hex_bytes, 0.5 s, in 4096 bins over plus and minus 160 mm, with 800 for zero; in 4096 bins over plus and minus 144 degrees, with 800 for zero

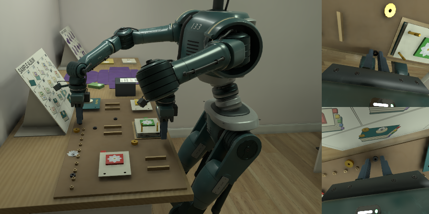R -320 495 1117, -1 100 -1, -14 1 99, 28. L 25 477 958, 0 100 1, -15 -1 99, 15. Base. Camera 527, 1 36 93, 100 -3 0

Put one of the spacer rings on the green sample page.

800800800800800800BE5B8CAD663C800800800E58800800800
